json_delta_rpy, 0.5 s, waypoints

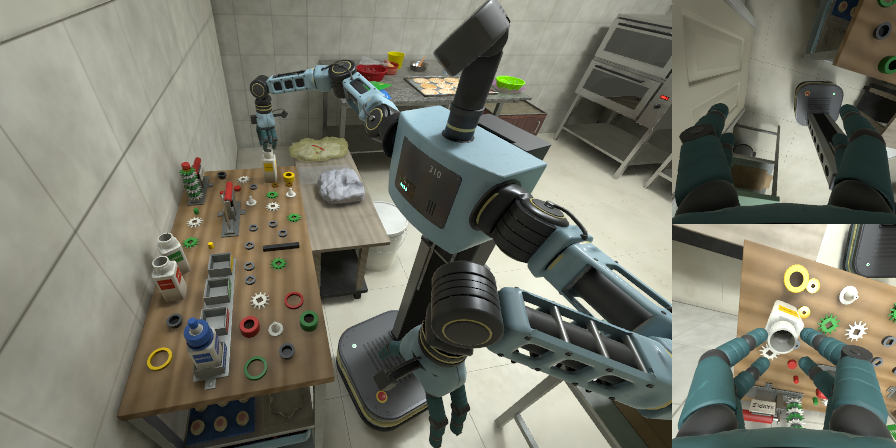R 301 -696 1033, 0 1 -100, 0 100 1, 33, tips 19 -24 131, 19 25 131, -19 25 131, -19 -25 131. L 362 338 1140, 0 0 -100, 0 -100 0, 112, tips 19 66 131, 19 -66 131, -19 -66 131, -19 66 131. Base. Camera 573 439 1628, -35 -66 -66, -90 44 5

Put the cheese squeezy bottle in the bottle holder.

{"right": {"position": {"x": -2.0, "y": -2.3, "z": -1.9}, "rotation": {"roll": -0.4, "pitch": 0.1, "yaw": 0.0}, "thumb": {"thumb_x": 0.0, "thumb_y": -0.2, "thumb_z": 0.0}, "index": {"index_x": 0.0, "index_y": 0.5, "index_z": 0.1}, "middle": {"middle_x": 0.0, "middle_y": 0.5, "middle_z": 0.1}, "ring": {"ring_x": 0.0, "ring_y": -0.5, "ring_z": 0.1}}, "left": {"position": {"x": -0.5, "y": 0.8, "z": 0.6}, "rotation": {"roll": 0.2, "pitch": 0.0, "yaw": 0.0}}, "base": {"forward": 0.0, "left": 0.1, "turn_left": 0.0}}
